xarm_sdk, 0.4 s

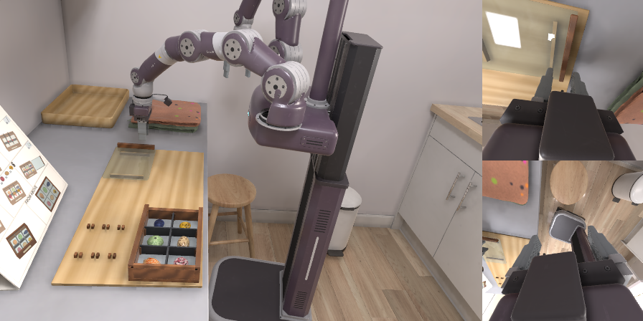R 237 -380 1075, 0 0 -100, -83 -56 0, 94. L 535 -62 885, 0 0 -100, 17 -99 0, 38. Base. Camera 118 1144 1488, 3 -88 -47, -99 -10 12
right.set_servo_cartesian([236.9, -379.8, 1074.9, -179.9, 0.1, -55.9])
right.set_gripper_position(850)
left.set_servo_cartesian([535.1, -62.1, 885.3, 179.9, 0.3, 9.8])
left.set_gripper_position(339)
base.move(0.0, 0.0, 0.0)

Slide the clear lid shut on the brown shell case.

right.set_servo_cartesian([236.3, -378.9, 1075.2, -179.9, 0.1, -55.9])
left.set_servo_cartesian([537.6, -65.9, 884.3, 179.1, -0.1, 10.3])
